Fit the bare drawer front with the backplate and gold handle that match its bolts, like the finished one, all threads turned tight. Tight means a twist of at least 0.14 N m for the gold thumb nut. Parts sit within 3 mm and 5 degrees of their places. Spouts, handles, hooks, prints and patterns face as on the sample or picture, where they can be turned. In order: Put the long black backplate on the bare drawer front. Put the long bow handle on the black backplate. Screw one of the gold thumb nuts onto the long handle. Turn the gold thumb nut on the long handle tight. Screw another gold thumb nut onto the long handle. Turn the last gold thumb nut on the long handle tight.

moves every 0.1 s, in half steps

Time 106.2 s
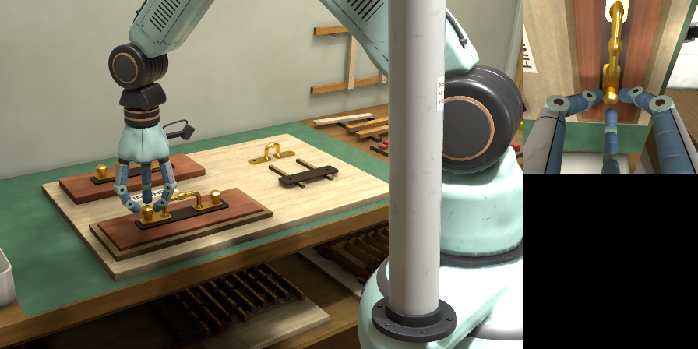C523 R447620498500600500523500403025t500480646i518510646m482511647e502496471

R500500500500390500500
R500500500500396500500
R500502500500426500500
R500506500500460500500
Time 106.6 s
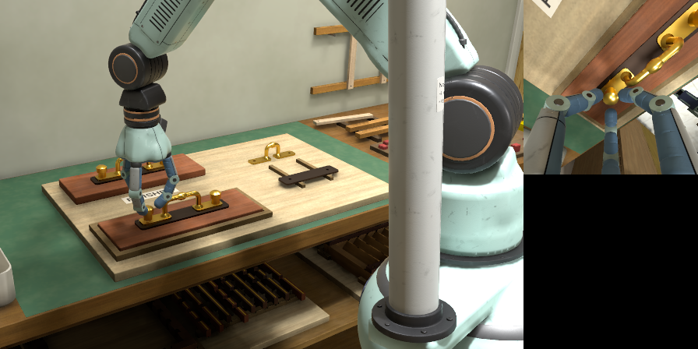C523 R447620498500600500577500436025t500480646i518510646m482511647e502496471

R500504500500482500500
hold
R500500500
hold
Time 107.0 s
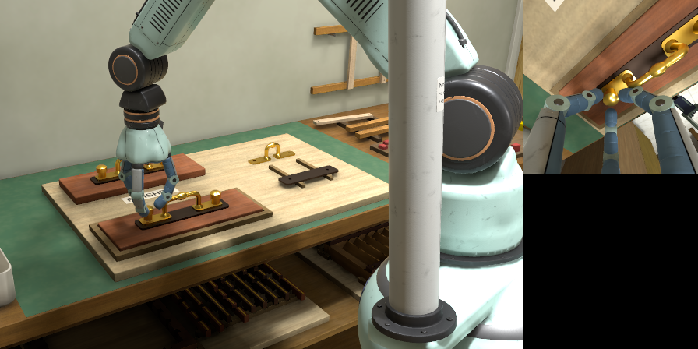C523 R447621498500600500580500440025t500480646i518510646m482511647e502496471

R500502500500504500500t500505500i496498500m505497500
R500504500500514500500
R500504500500528500500t500505500i496498500m505497500
R500504500500562500500t500499500
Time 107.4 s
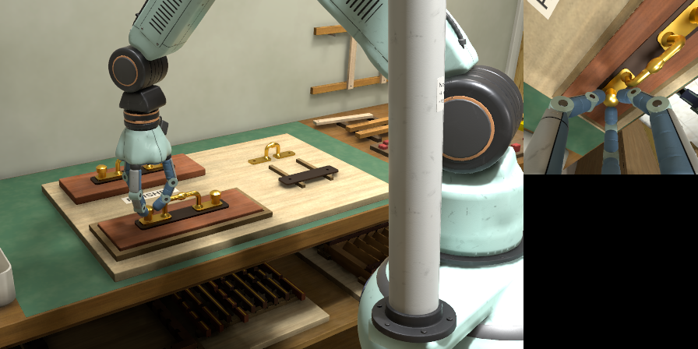C523 R447621498500600500569500428018t500483647i515509647m485509648e502497471

R500504500500594500500t500503498i496498497m505496497
R500502500500608500500t500507497i491495496m509494495
R500502500500610500500t500510496i488494494m511492493
R500502500500610500500
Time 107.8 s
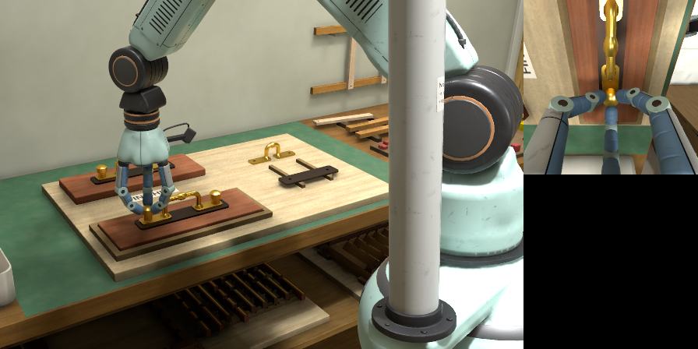C523 R447621498500600500507500400016t500484646i515508646m487508647e502497471

R500502500500610500500t500505498i493497497m506495497
R500502500500610500500i494497497
R500502500500610500500
R500502500500610500500
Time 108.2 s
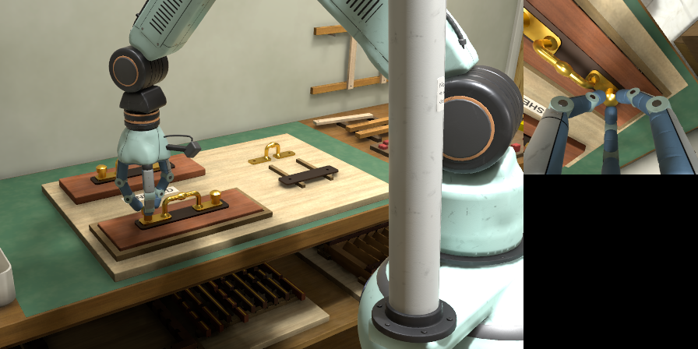C523 R447621498499600500424500435016t500484646i515508646m486508647e502497471

R500502500500610500500
R500502500500612500500
R500502500500610500500
R500502500500610500500
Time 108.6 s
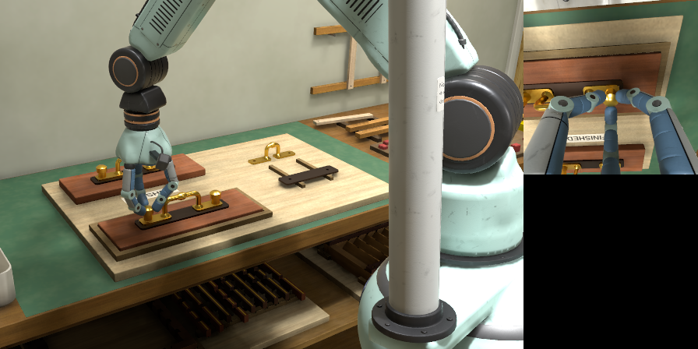C523 R447621498500600501401500511016t500484646i515508646m486508647e502497471

R500502500500612500500
R500502500500610500500
R500502500500610502500
R500502500500612502500
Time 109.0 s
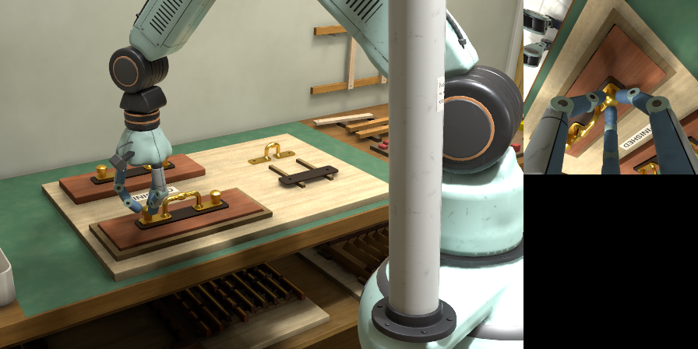C523 R447621498499600500433499574016t500484646i514508646m486508647e502497471

R500502500500612500500
R500502500500610500500
R500502500500610500500
R500502500500610500500
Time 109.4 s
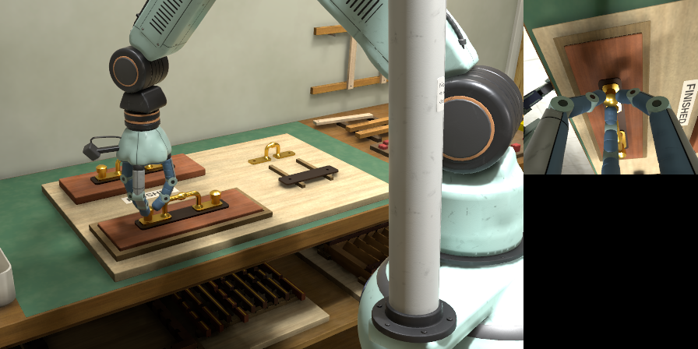C523 R447621498500600500521500598016t500484646i514508646m486508647e502497471

R498502500500610500500
R498502500500610500500
R500502500500612500500
R500502500500610500500
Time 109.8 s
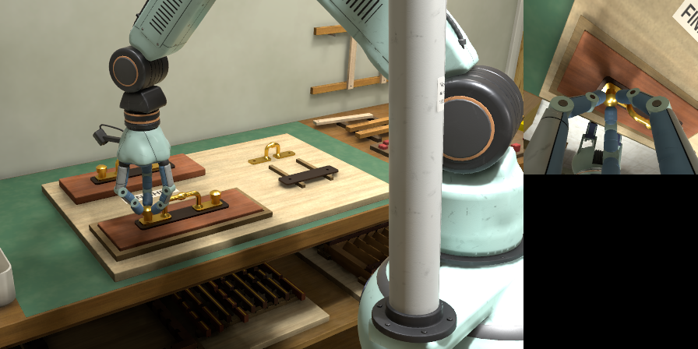C523 R447621498500600500580500560016t500484646i514508646m486508647e502497471

R500502500502610500500
R500502500502610500500
R500502500500604500500
R500502500500564500500
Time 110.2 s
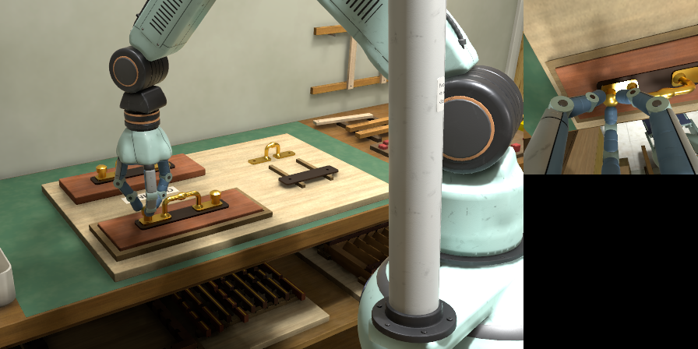C523 R447621498499600500598500478016t500484646i514508646m486508647e502497471

R500502500500522500500
hold
R500500500500500500500
hold
Rt500504498i495498498m505496497
R500496500t500501499i498499499m502499499
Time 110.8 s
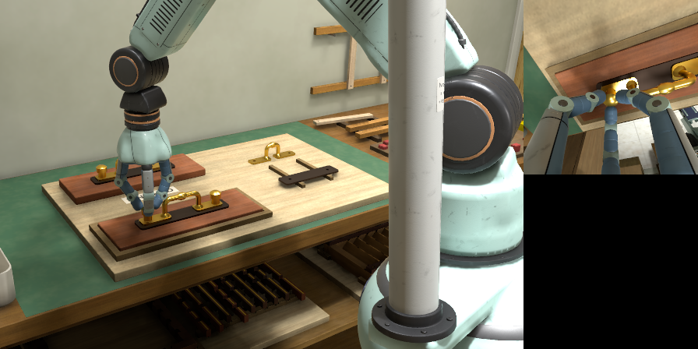C523 R447621498499600500596501474016t500484646i514508646m486508647e502497471

R500490500500492500500t500499500i501501500m499501500
R500492500500454500500t500496500i503502500m497502500
R500498500500412500500m495503501
R498500500500392500500m496502500
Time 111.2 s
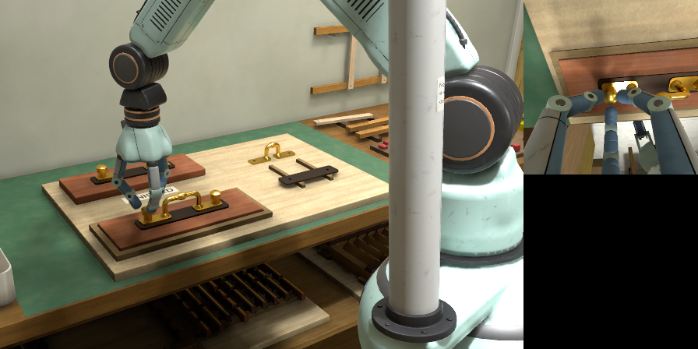C523 R447620498500600500600500507021t500481646i516509646m484509647e502496471

R498500500500390500500i502501501
R500500500500390500500t500499501
R500500502500390500500
R500500502500390500500
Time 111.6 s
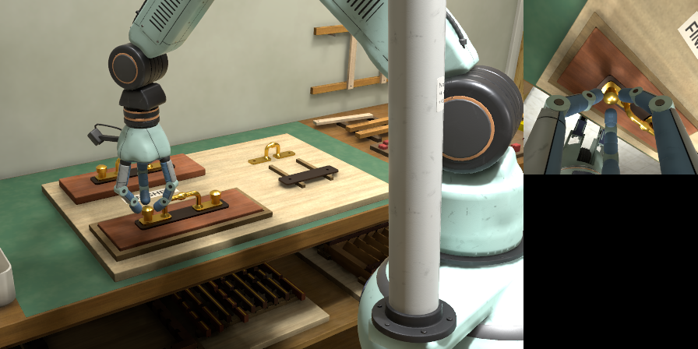C523 R447620498500600500562500578025t500479647i518510647m482511647e502496471

R500500500500390500500
R500500500500390500500
R500500500500390500500
R500500500500388500500
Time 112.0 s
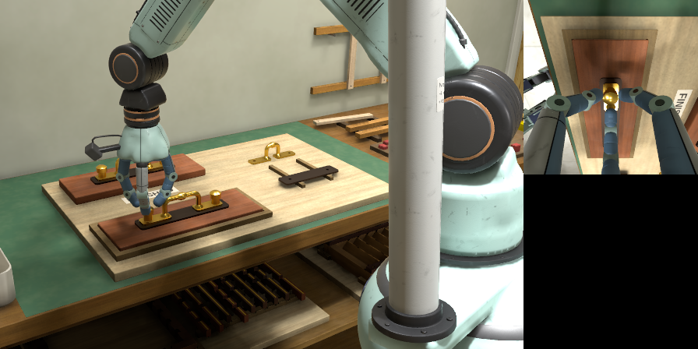C523 R447620498499600501484499599025t500479647i518510647m482511647e502496471

R500500500500390500500
R500500500500388500500
R500500500500390498500
R500500500500388498500
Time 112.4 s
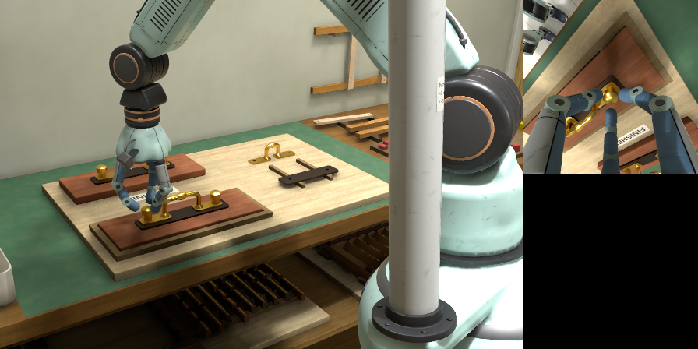C523 R447620498499600501416499555025t500479647i518510647m482511647e502496471

R500500500500390500500
R500500500500390500500
R500500500500390500500
R500500500500390500500
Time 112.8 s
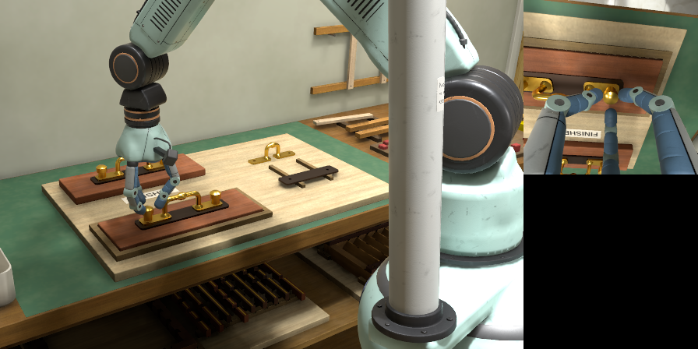C523 R447620498499600500403499475025t500479647i518510647m482511647e502496471

R500500500500390500500
R500500500500388498500
R500500500500390498500
R500500500500388500500
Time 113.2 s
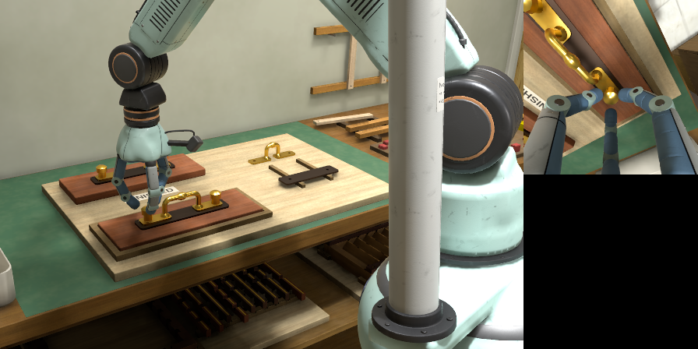C523 R447620498500600500452500412025t500479647i518510647m482511647e502496471

R500500500500388500500
R500500500500388500500
R500500500500390500500
R500500500500390500500
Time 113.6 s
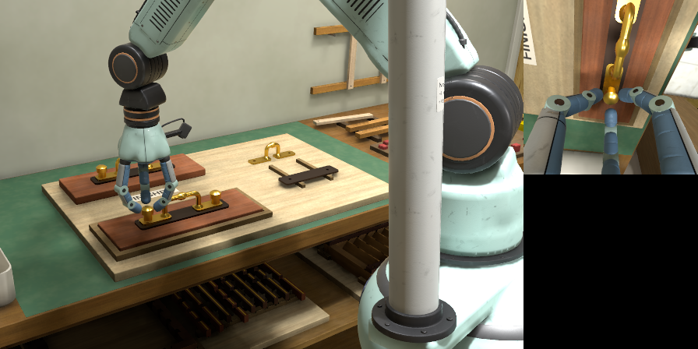C523 R447620498500600500533500406025t500479647i518510647m482511647e502496471

R500500500500396500500
R500502500500424500500
R500506500500458500500
hold
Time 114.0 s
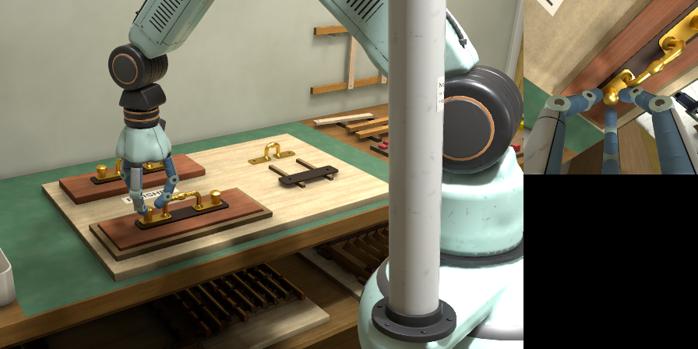C523 R447620498500600500579500438025t500479647i518510647m482511647e502496471

R500502500500496500500
hold
hold
R500502500500512502500t500506500i495497500m504497500
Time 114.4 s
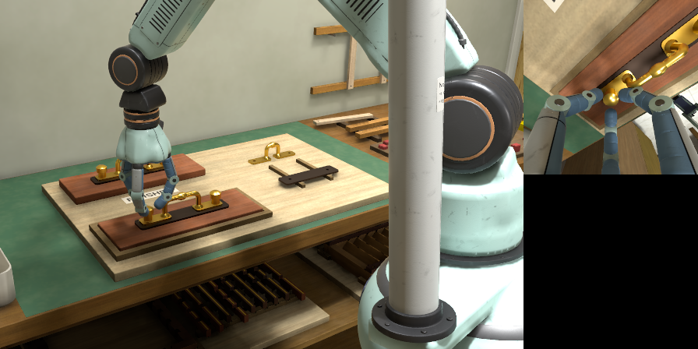C523 R447621498500600500580500440025t500479647i518510647m482511647e502497471

R500506500500530502500
R500504500500564500500t500506500i495497500m504497500
R500502500500594500500t500501500i499500500m502499500
R500502498500606500500t500504498i494497497m505497498
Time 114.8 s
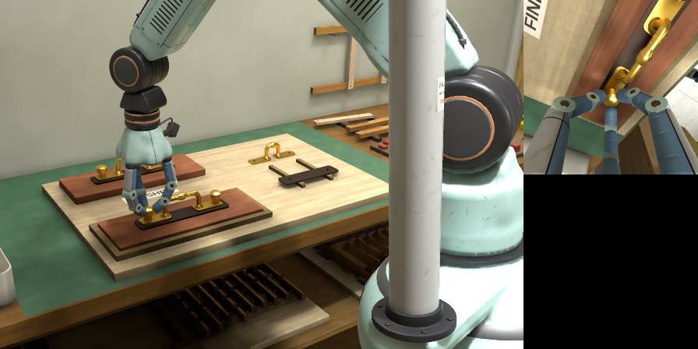C523 R447621498499600501546501411018t500484648i515508648m485509647e502497471

R500502498498610500500t500507496i490495494m508495495
R500502500498610500500t500510495i487493493m511493494
R500502500500610500500t500507497i491497496m506496497
R500502498500610500500
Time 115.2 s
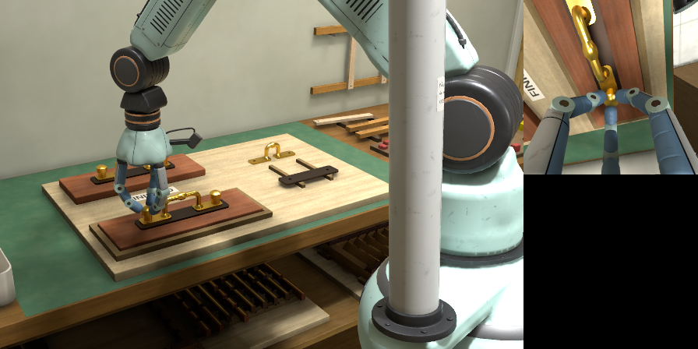C523 R447621498499600500466500406015t500485647i514507646m486508646e502497471

R500502498500610500500
R500502500500612500500m505497497
R500502500498612500500
R498502500498610500500
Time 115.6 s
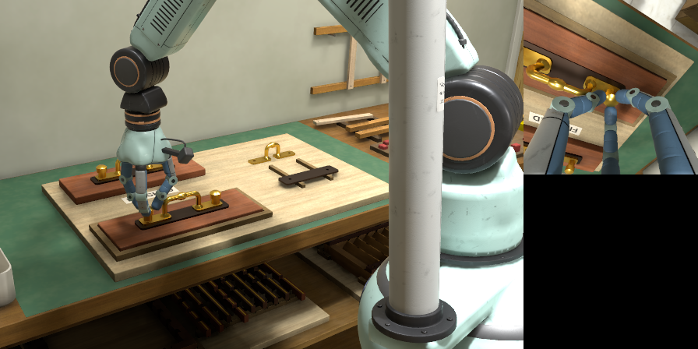C523 R447621498499600500408499461016t500484647i514508646m486508646e502497471

R498502500500612500500
R498500500500608500500
R498500500500610500500
R498502500500610500500
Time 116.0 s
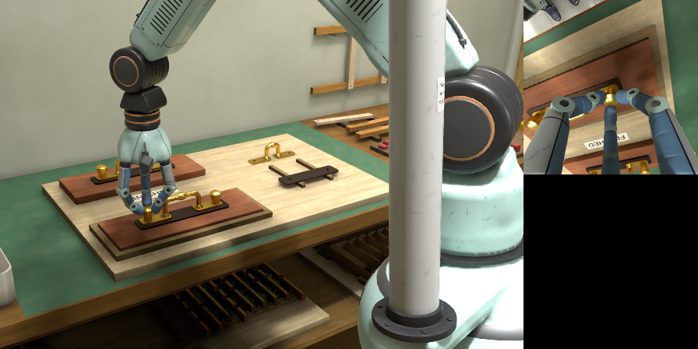C523 R447621498499600500409499541015t500484647i514508646m486508646e502497471

R500502500500612500500
R500502500500610500500i494496497
R500502502500610500500
R500502502500610500500
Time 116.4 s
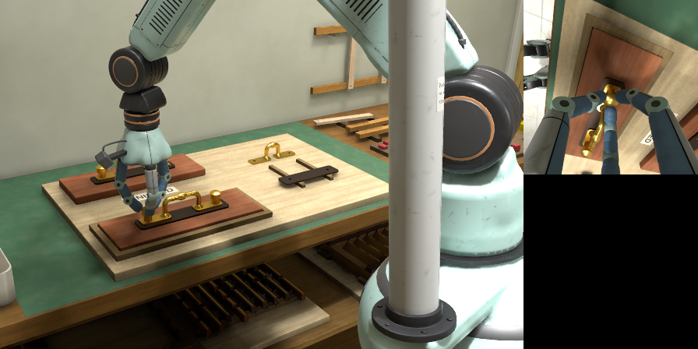C523 R447621498500600500469500595015t500485647i514507646m486508646e502497471

R500502500500610500500
R500502500500610500500
R500502500500612500500
R500502500500610500500
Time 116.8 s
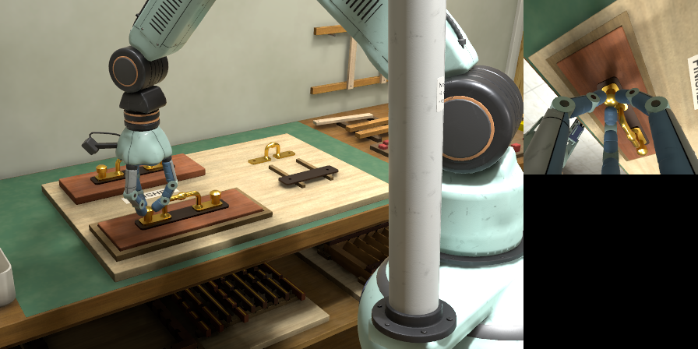C523 R447621498500600500549500587015t500485647i514507646m487508645e502497471

R500502500500608500500
R500502500500610500500
R500500500502610500500
R500500500502612500500
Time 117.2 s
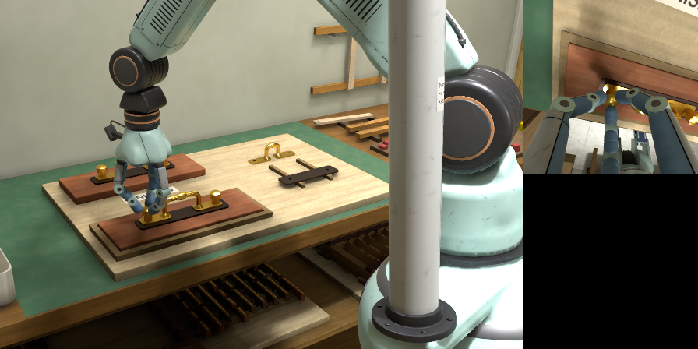C523 R447621498499600500597501523015t500485647i514507646m487508645e502497471

R502502500500602500500
R502504500500566500500i493497497m503497499
Ri493498497
hold
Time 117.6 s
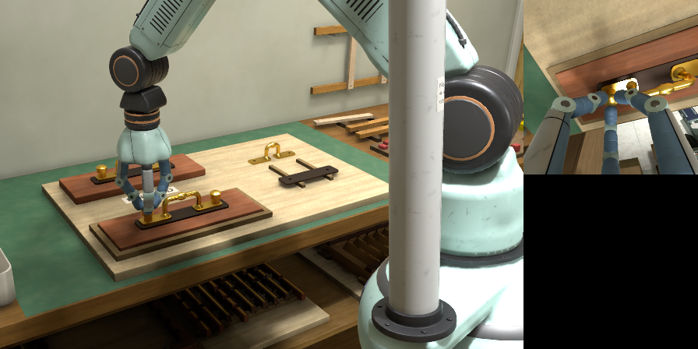C523 R447621498499600501597501474012t500487646i513506646m487507645e502497471

hold
R500498500t500502499i497499499m502499499
R500492500498492500500t500499500i501500500m501500500
R500494498498454500500t500497500i503501500m498501500
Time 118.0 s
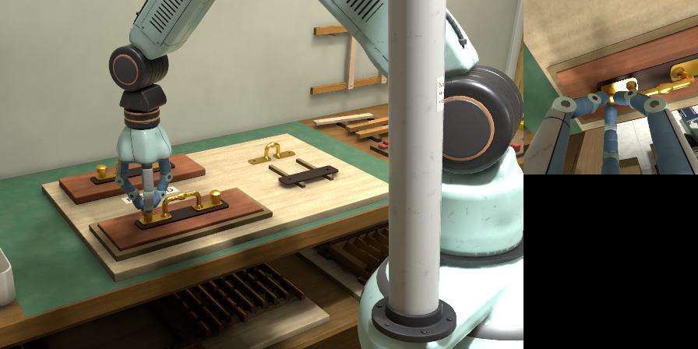C523 R447620498499600500597501476010t500488645i512506645m488507645e502496471

R500496500500412500500t500494500i505502500m495503500
R500498500502392500500t500494501i505503501m495503501
R500500500500388500500t500495501i504503501
R500500500500388500500m498501501
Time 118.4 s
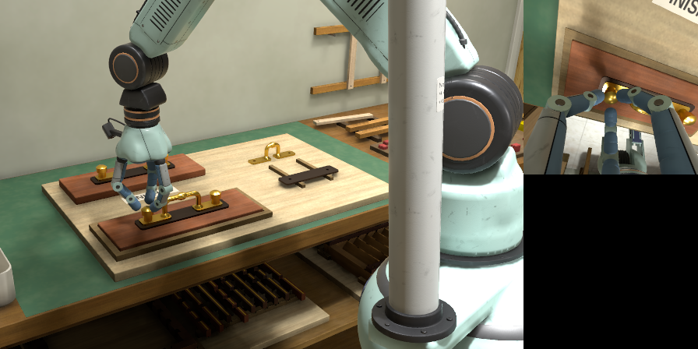C523 R447620498499600500588500547021t500481646i517508646m484509646e502496471

R500500500500390500500i501502501
R500500500500390500500
R500500500500390500500
R500500500500390500500
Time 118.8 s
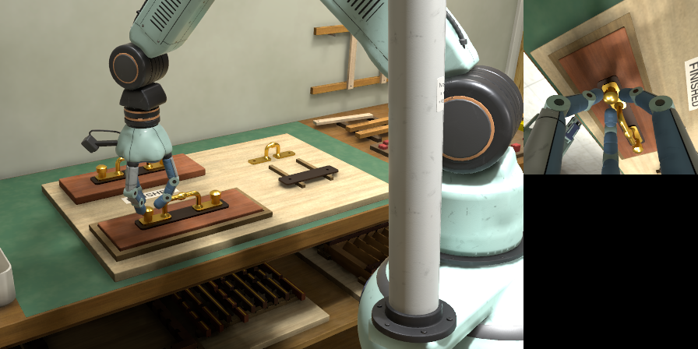C523 R447620498499600500526500597024t500480647i518510647m483510646e502496471

R500500500500388500500
R500500500500388500500
R500500500500390500500
R500500500500390498500
